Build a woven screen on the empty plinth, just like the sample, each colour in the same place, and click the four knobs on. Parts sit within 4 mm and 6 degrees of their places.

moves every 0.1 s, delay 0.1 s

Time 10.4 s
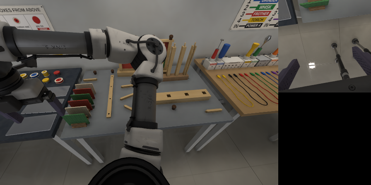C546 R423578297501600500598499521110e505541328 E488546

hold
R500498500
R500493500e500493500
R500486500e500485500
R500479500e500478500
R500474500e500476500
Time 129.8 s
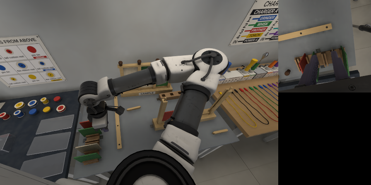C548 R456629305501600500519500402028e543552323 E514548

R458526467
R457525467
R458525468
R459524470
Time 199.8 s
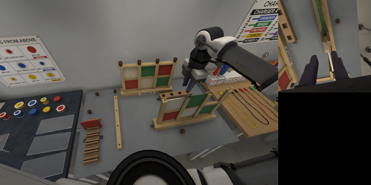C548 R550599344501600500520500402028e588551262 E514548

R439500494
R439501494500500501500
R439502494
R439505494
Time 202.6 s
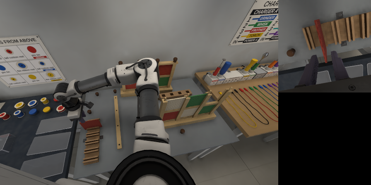C548 R419648330500600500520500402028e507569336 E514548

R500507502
R501515503
R501524503
R501526502
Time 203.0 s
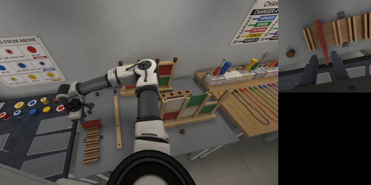C548 R419653331500600500520500402028e507571337 E514548

R500523501
R500517500
R500509500500501500500
hold
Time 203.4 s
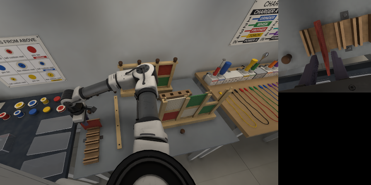C548 R419661331500600500519500402028e506575337 E514548

R500500500500500500500
hold
hold
R500500500500500500472
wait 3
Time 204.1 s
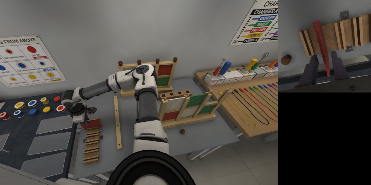C548 R419661331500600500519500402014e506575337 E514548

hold
hold
R500495500
R500487500
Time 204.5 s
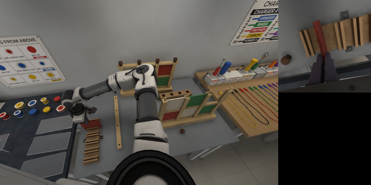C548 R419660331500600500519500402004e506575337 E514548

R501480501
R504479502
R513479505
R524479508
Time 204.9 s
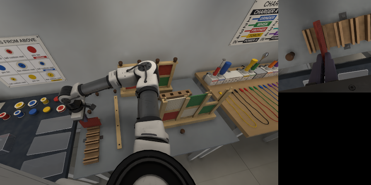C548 R421652332500600500519500402004e509570337 E514548

R535475513
R542472515
R547470517
R548470517
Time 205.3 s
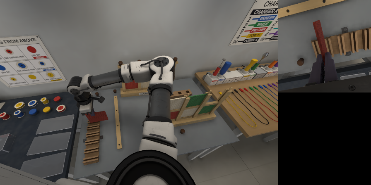C548 R437642338500600500519500402004e525563333 E514548

R547469517
R547470517
R547470517
R548470517
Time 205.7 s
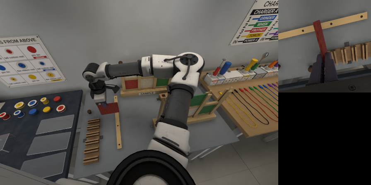C548 R456630344500600500519500402004e543557325 E514548

R548469516e538491475
R548469517
R547470517
R548471516
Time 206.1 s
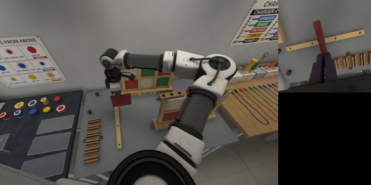C548 R475617351500600500519500402004e558553314 E514548

R549471515
R550472514
R550473513
R551474510
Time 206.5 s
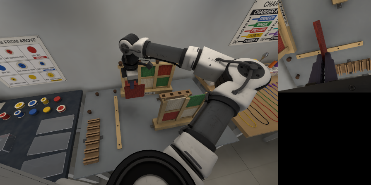C548 R494606356500600500519500402004e568550303 E514548

R553475509
R554477507
R554479506
R555480504
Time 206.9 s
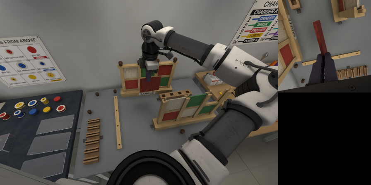C548 R515597359500600500519500402004e575549292 E514548

R556481503
R556483501
R556484499
R557485497
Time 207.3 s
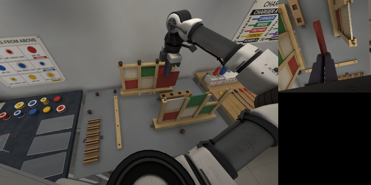C548 R538589360500600500519500402004e581549282 E514548

R557487495
R557489494
R557490493
R558490493
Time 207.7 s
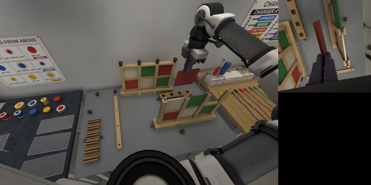C548 R560584358499600500519500402004e584550273 E514548

R558490492
R557490492
R556491492
R557491492
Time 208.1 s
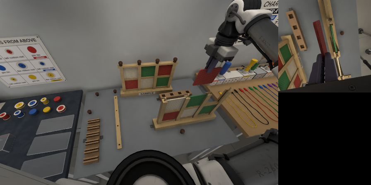C548 R583580355499600500519500402004e586550269 E514548

R552495493
R544502495
R530510496
R517517498
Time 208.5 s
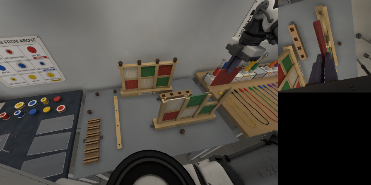C548 R601580352499600500519500402004e586551268 E514548

R506516499
R501509500
hold
hold
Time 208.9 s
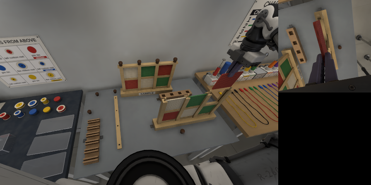C548 R603585352500600500519500402004e587553267 E514548

R503507501
R505515501e500500497
R504521501e500498495
R501522500e501500493
R499523500e503506494
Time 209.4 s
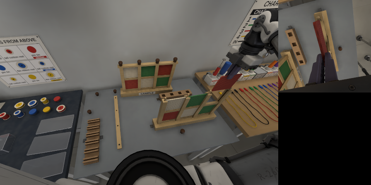C548 R604590352500600500519500402004e587552266 E514548

R500526500e504511495
R501532500e505516496
R500539500e506521496
R500542500
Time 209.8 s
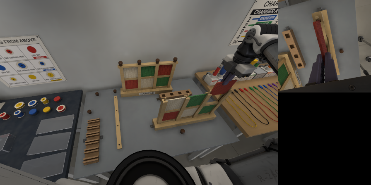C548 R604602352500600500519500402004e590559264 E514548

R500539500
R500530500
R500519500
R500509500
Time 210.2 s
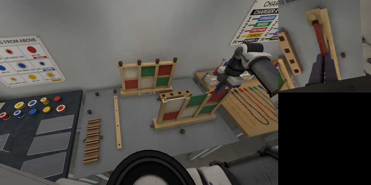C548 R604616352500600500519500402004e591565263 E514548

R500503500
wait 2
R500500500500500500540
R500500500500500500540
R500500500500500500540
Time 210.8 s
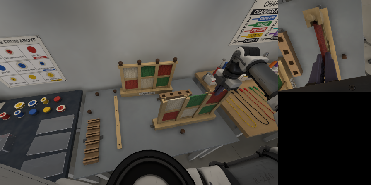C548 R604618352500600500519500402004e591565263 E514548

R500499500500500500540
R500499500500500500540
R500500500500500500530
hold
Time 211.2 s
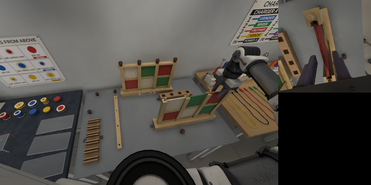C548 R604617352500600500519500402044e591565263 E514548

hold
hold
hold
R500494500
R500484500
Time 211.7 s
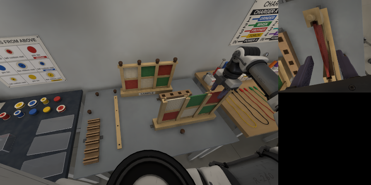C548 R604618352500600500519500402048e591565263 E514548

R499471500
R499460501
R493462503500502500500
R483472506500506500500
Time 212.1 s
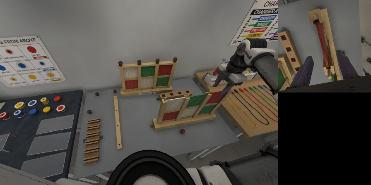C548 R604605353500600500519500402048e589558264 E514548

R468489510500510500500
R456500515500515500500
R447507518500518500500
R443510519500519500500
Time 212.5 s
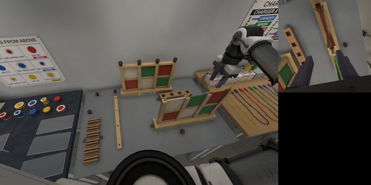C548 R590601357500600500503500400048e588556268 E514548

R443511518500519500500
R443511518500519501500
R443511517500519501500
R442513516500519501500
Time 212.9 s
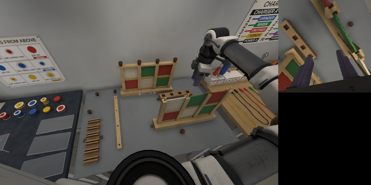C548 R568606364500600500477500403048e585555277 E514548

R442515512500519500500
R443518510500519500500
R444521507500518500500
R444523504500518501500
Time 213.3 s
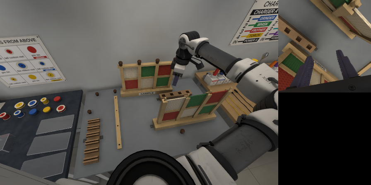C548 R545612369501600500452500412048e580555287 E514548

R444525500500517501500
R445527497500517501500
R447530494500516500500
R449532492500515500500
